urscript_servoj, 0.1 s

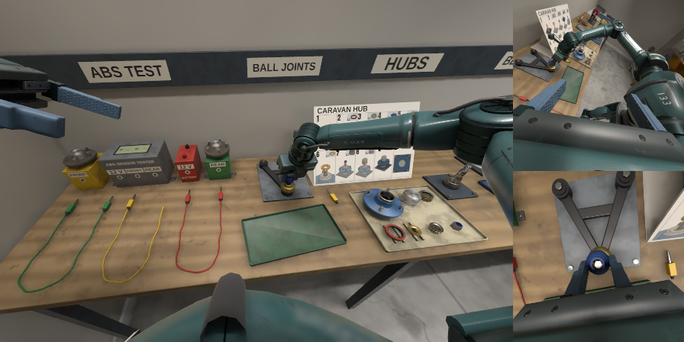R joints 96 35 -116 89 -99 55 53, 566 -181 90, 31 4 -95, 10 -100 -1, 37. L joints 54 52 -10 113 -50 89 -9, 354 173 438, -5 -91 -40, -95 -8 30, 110. Torso joints 444. Base. Camera 113 -10 539, 74 -9 -66, -12 -99 0
servoj([1.6828, 0.6154, -2.0296, 1.5544, -1.7346, 0.9672, 0.9329]) # right
rq_move(169) # right
servoj([0.9449, 0.9077, -0.1725, 1.9716, -0.8740, 1.5472, -0.1485]) # left
rq_move(0) # left
set_torso([0.444])
set_base([0.000, 0.000, 0.0000])

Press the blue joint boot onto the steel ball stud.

servoj([1.6674, 0.6138, -2.0338, 1.5477, -1.7471, 0.9538, 0.9362]) # right
rq_move(193) # right
set_base([0.000, 0.000, -0.0001])
